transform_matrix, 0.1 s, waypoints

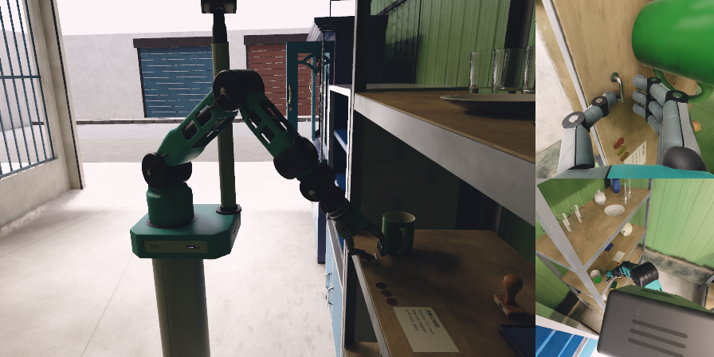R 276 592 27, 0 62 -79, 1 79 62, 19, tips 0 -18 122, 19 16 123, 0 16 123, -19 16 123. Camera 1144 401 458, -96 -7 -27, -7 100 -2
matrix: -1.000 0.007 -0.004 0.276 0.003 0.786 0.618 0.592 0.008 0.618 -0.786 0.027; gripper: 0.019; thumb: 0.000 -0.018 0.122; index: 0.019 0.016 0.123; middle: 0.000 0.016 0.123; ring: -0.019 0.016 0.123

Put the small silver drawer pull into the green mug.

matrix: -1.000 0.006 -0.004 0.276 0.003 0.786 0.618 0.592 0.007 0.618 -0.786 0.024; thumb: 0.000 -0.017 0.121; index: 0.019 0.015 0.123; middle: 0.000 0.015 0.123; ring: -0.019 0.015 0.123
